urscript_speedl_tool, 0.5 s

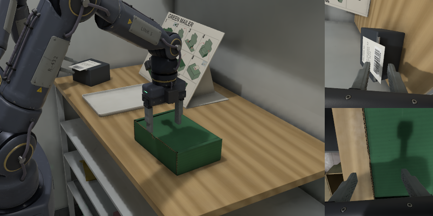R 7 497 987, 1 100 0, 84 -1 54, 82. L -362 527 1553, 57 47 67, -30 88 -36, 32. Base. Camera 1411, 0 42 91, 100 0 0

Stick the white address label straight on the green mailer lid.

speedl(in_tool([0.000, 0.001, -0.001, 0.00, 0.00, 0.00]), a=5) # right
rq_move(66) # right
speedl(in_tool([0.001, 0.000, 0.010, 0.00, 0.00, 0.00]), a=5) # left
rq_move(255) # left
set_base([0.000, 0.000, 0.000])
